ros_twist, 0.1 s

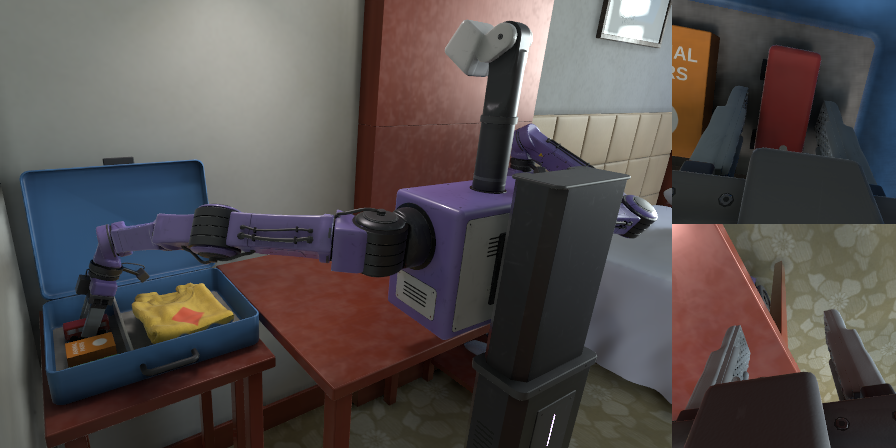R 300 -450 232, 0 0 -100, -18 -98 0, 60. L 530 706 30, -2 37 -93, 100 5 0, 54. Base. Camera -493 684 587, 80 -50 -32, -52 -85 4

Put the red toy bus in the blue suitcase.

right_twist: {linear: {x: 0.000, y: 0.000, z: 0.000}, angular: {x: 0.00, y: 0.00, z: 0.00}}
right_gripper: {position: 0.060}
left_twist: {linear: {x: 0.000, y: 0.000, z: 0.000}, angular: {x: 0.00, y: 0.00, z: 0.00}}
left_gripper: {position: 0.058}
cmd_vel: {linear: {x: 0.000, y: 0.000}, angular: {z: 0.00}}
